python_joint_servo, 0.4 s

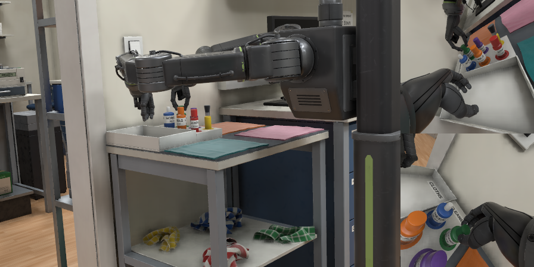R joints 103 16 -110 70 -101 47 -135, 674 -21 903, 5 0 -100, 95 32 5, 15, tips 13 23 104, 20 52 105, 5 50 105, -9 36 47, -18 35 43. L joints 86 44 -81 76 103 -62 -30, 618 187 898, 0 0 -100, -53 85 0, 35, tips 13 -15 104, 20 -63 105, 5 -63 105, -8 -34 55, -18 -33 50. Torso joints 608. Base. Camera -671 1260 1095, 69 -71 -15, -72 -69 -5
right.servo_j([1.792, 0.274, -1.926, 1.219, -1.761, 0.826, -2.355])
right.gripper.move(0.015)
right.move_thumb(0.013, 0.023, 0.104)
right.move_index(0.020, 0.052, 0.105)
right.move_middle(0.005, 0.050, 0.105)
right.move_ring(-0.009, 0.036, 0.047)
right.move_little(-0.018, 0.035, 0.043)
left.servo_j([1.493, 0.767, -1.412, 1.330, 1.790, -1.081, -0.517])
left.gripper.move(0.035)
left.move_thumb(0.013, -0.015, 0.104)
left.move_index(0.020, -0.063, 0.105)
left.move_middle(0.005, -0.063, 0.105)
left.move_ring(-0.008, -0.034, 0.055)
left.move_little(-0.018, -0.033, 0.050)
torso.move(0.608)
base.move(0.000, 0.000, 0.000)

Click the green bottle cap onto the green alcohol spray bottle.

right.servo_j([1.792, 0.275, -1.926, 1.220, -1.761, 0.825, -2.355])
right.gripper.move(0.026)
right.move_thumb(0.013, 0.016, 0.104)
right.move_index(0.020, 0.059, 0.105)
right.move_middle(0.005, 0.059, 0.105)
right.move_ring(-0.009, 0.035, 0.048)
right.move_little(-0.018, 0.034, 0.044)
left.move_middle(0.005, -0.064, 0.105)
left.move_ring(-0.009, -0.034, 0.056)
left.move_little(-0.017, -0.033, 0.049)
